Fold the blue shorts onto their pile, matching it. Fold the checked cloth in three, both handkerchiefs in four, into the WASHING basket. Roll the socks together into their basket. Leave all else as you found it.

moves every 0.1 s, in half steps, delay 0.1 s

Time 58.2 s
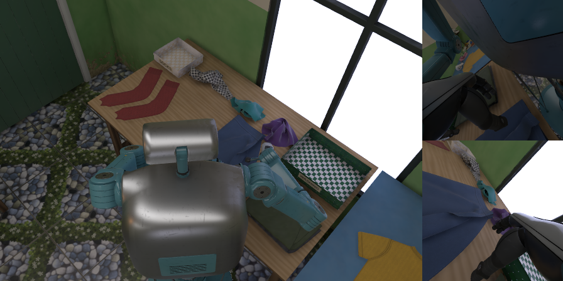C555 R567867488501600505522494597096t515491624i521601625m504603625e595816396 L517852438500600501417500555055t515488625i522419626m504418626e427809453

R486492522500478500500t500504500i500497500m500495500 L479488536499486498500
R484492523501480502500i500496500m500495500 L479488536500486500500
R485492520503480501500i500498499m500495500 L477490537501484502500
R485492520502480499500t500502499i500497499m500495500 L477490535500484500500
R488494521502478499500t499500499i500496500m500495500 L479490536500486500500
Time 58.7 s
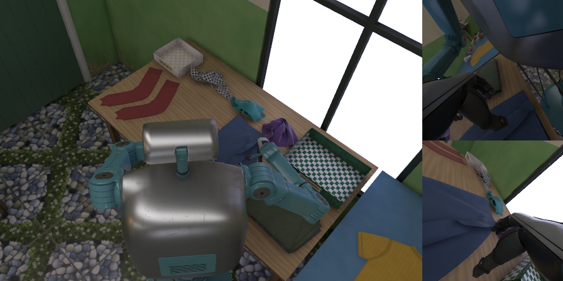C555 R563865494500600507502493600084t516497625i521595626m504598625e598813403 L511849448500600500410500543055t515488625i522419626m504418626e419807454

R486496522501478502500t499504500i500495500m500495500 L477492537500486500500
R488496521501480502500t500505500m500495500 L477494537500486500500
R487496519502480499500i500495500m500495500 L477494537500486500500
R487496519502478499500t500504500i500496500m500495500 L478496534500486500500
R487498519501478502500t500504500i500495500m500495500 L478496534500484500500
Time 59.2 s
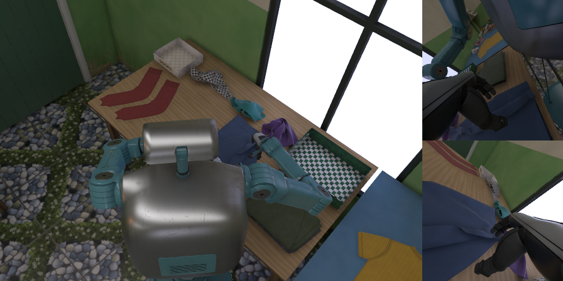C555 R559864499499600508483492598071t515503625i521588625m504590625e600810409 L505847458500600500405500531055t515488625i522419626m504418626e413806455

R489500518501480502500t500504500i500496500m500495500 L477496537500484500500
R489500518503482501500t500504500i500495500m500495500 L477498537500484500500
R487500519503482501500t500504500i500496500m500495500 L477500537500484500500
R487500519501484502500t500504500i500495500m500495500 L477500537500482500500
R487502519501484502500t500504500i500496500m500495500 L475500540501482502500
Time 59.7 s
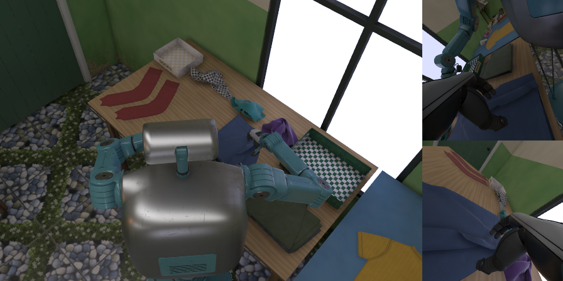C555 R556864504497600509465490593059t515508625i521582625m504582625e600808415 L499846467501600500401501516055t515488625i522419626m504418626e407805454

R487502519503484501500t500506500i500495500m500495500 L474500543501482502500
R488504521503484501500t500504500i500496500m500495500 L474500545500482500500
R486504522503484501500t500506500i500495500m500495500 L474500543500480500500
R485506520503484503500i500496500m500496500 L474500543500480500500
R487506519503484503500t500506500i500495500m500495500 L474500543500482500500
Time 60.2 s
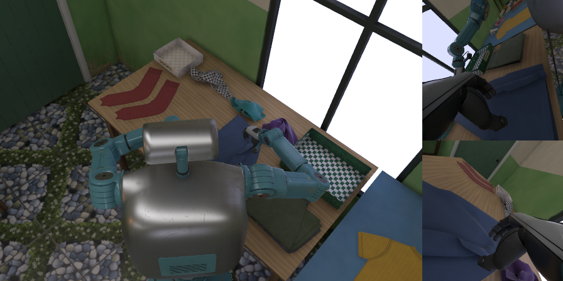C555 R552865510494599510452488587045t515515625i521575625m504575625e598808421 L492846479500600500400500499055t515488625i522419626m504418626e402804454

R489506518503484501500i500496500m500496500 L475500540502482499500
R489506518503484501500t500505500i500495500m500495500 L476500540502482499500
R489508518501484502500t500505500i500496500m500496500 L476500538500482500500
R490510516501484502500t500505500i500495500m500495500 L477500535500482500500
R491510513503484501500t500505500i500496500m500496500 L480500533500480500500
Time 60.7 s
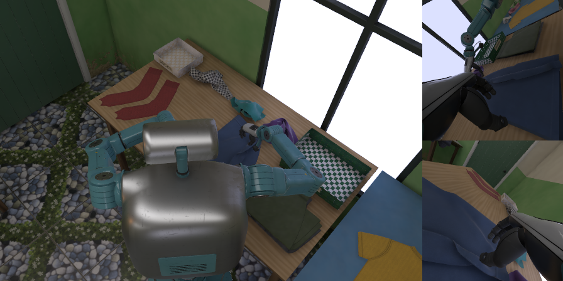C555 R549867515491599511440486579031t515522625i521568625m504568625e595809427 L486846489500600500402500482055t515488625i522419626m504418626e399803453

R493510510503484501500t500505500i500495500m500495500 L480502529500480500500
R495508509503484503500t500505500i500496500m500496500 L482500524500482500500
R497510508503486503500t500506500i500495500m500495500 L485500520500482500500
R498512505503488501500t500505500 L490500516500484500500
R498514501503490501500t500505500i500497500m500497500 L490500511501486502500
